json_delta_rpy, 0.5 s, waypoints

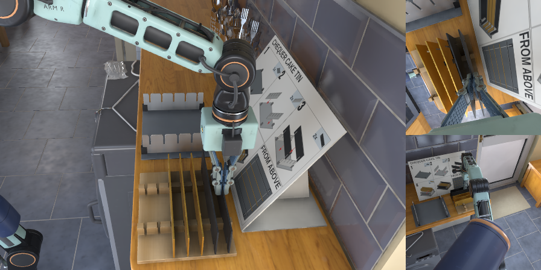R 680 -133 79, 1 1 -100, 100 -1 1, 2. Base. Camera 551 -622 604, 13 78 -62, 99 -13 5

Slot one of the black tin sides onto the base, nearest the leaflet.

{"arm": {"position": {"x": -0.1, "y": 13.1, "z": 55.8}, "rotation": {"roll": -0.1, "pitch": 0.0, "yaw": 0.0}, "grip": 0.00}, "base": {"forward": 0.0, "left": -0.2, "turn_left": 0.0}}
